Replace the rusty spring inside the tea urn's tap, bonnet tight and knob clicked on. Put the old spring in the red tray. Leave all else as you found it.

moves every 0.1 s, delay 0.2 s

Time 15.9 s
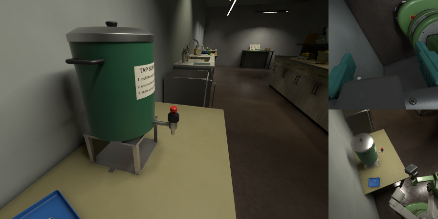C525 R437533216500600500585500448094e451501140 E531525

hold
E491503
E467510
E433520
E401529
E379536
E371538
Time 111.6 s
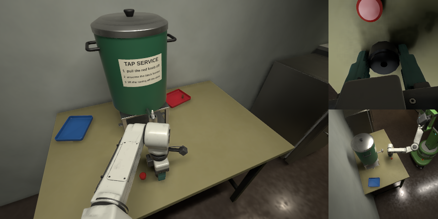C540 R496650328500600500473500596043e478577248 E480540

hold
R500497500
R500486500
R500473500500499500500
R499460500500494500500
R499452500500489500500e490479501
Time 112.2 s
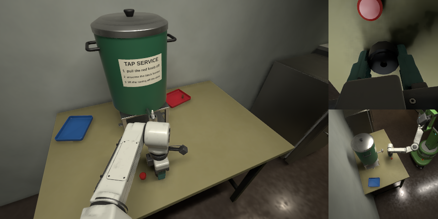C540 R496646328500600500473500596043e477575248 E480540

R500447500500486500500e490476502
R500445500500484500500e491476504
R500445501499484500500e493477506
R500445503499484500500e494476509
R499445508500484500500e496474513
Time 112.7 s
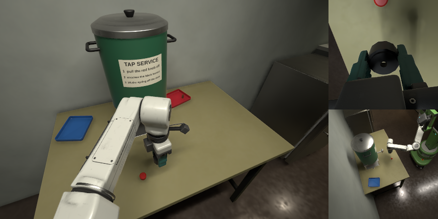C540 R495619328500600500451499587043e472563249 E480540

R497447513500483500500e496465515
R496452520500483500500e499459521
R495458527500484500500e504466524
R493470534500484500500e511476531
R491482539500484500500e515483532
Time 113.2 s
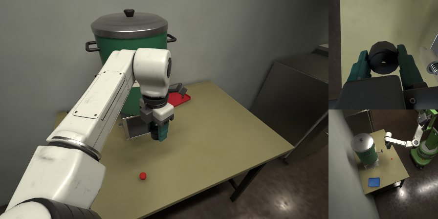C540 R494591335500600500427500568043e472546259 E480540

R491494540500484500500e518489533
R492502536501484501500e518494530
R494512526501485501500e514501521
R496519516501488501500
R498522507501493500500
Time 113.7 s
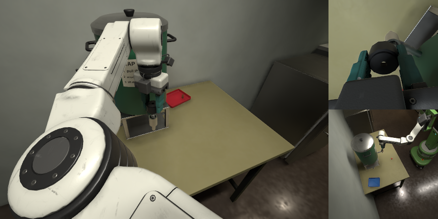C540 R490585355500600499410500543043e480540275 E480540

R500519502500498500500
R500512500
hold
R500500499
hold
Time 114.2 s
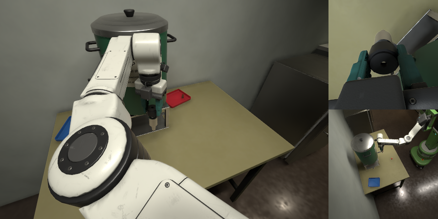C540 R489594358500600500406500535043e482544276 E480540

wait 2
R500501500
R500503501
R501504501
R501504500
R500504500
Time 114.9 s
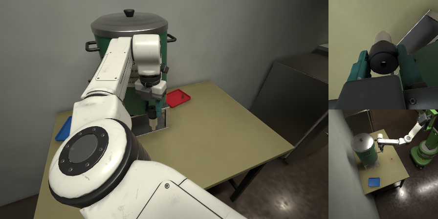C540 R489595358500600500406500535043e482545276 E480540

R500504500
R500504500
R500504500
R500504500
R501504499
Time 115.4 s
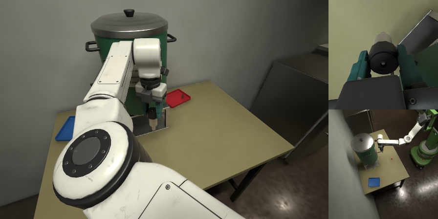C540 R489598358500600500406500535043e482546276 E480540

R500505500
R500499500500500500500
hold
R500499500501500500500
hold
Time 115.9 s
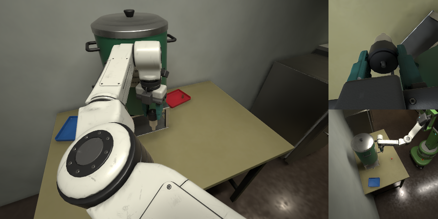C540 R489599358500600499406500535042e483547276 E480540

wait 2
R500499499501501500500
R500499499501506500500
R500499499501512500500
R500499500501521500500
R500499500501530500500
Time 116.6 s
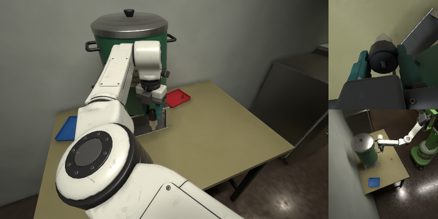C540 R489599358500600499410500543042e482547276 E480540

R500499500501540500500e498497498
R500499500501548500500
R499499500501552500500
R499500500501553499500e498496499
R499500500501552499500
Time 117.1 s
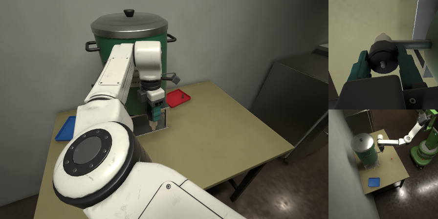C540 R489599358500600499466500594042e482546276 E480540

R499500500501552499500
R499500501501553499500e499497500
R499500501501553499500
R499500501500552499500
R499500501500552500500e500497501
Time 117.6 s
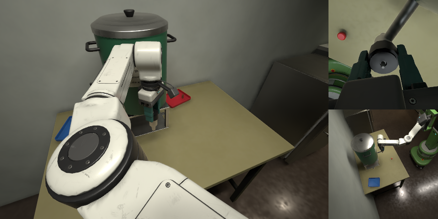C540 R489599357500600500560500580042e481544275 E480540

R500500501500552499500
R500500502500552499500
R500500502500553500500e501496503
R500500502500553500500
R500500502500552500500
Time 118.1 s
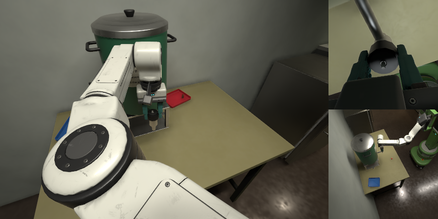C540 R489599357500600500600500494042e481543275 E480540

R500500502500552500500e501495503
R501500502500553500500
R501500501500553500500
R501500501500553500500
R501500501500551500500e501497503
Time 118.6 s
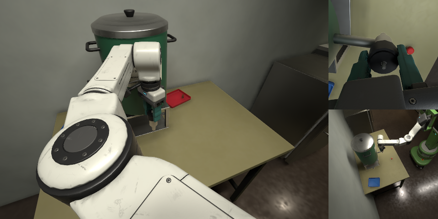C540 R489599357500600500550500413042e481542275 E480540

R501500501500541500500
R501500501500529500500
R501500501500516500500
hold
hold
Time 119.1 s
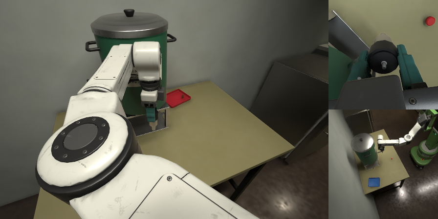C540 R489599358500600500486500401042e481541275 E480540

R500500500500500500500
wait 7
R500500500500500500512
R501500500500499500500
R501500500500498500500
R501500500500497500500
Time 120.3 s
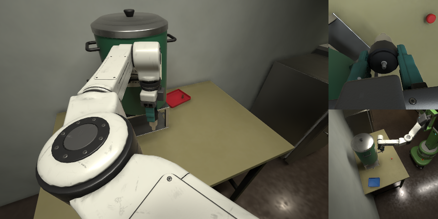C540 R489599358500600500486500401046e481541275 E480540

R500500499500495500500
R500500499500492500500
R500499500500488500500
R500499500500480500500
R500499500500470500500
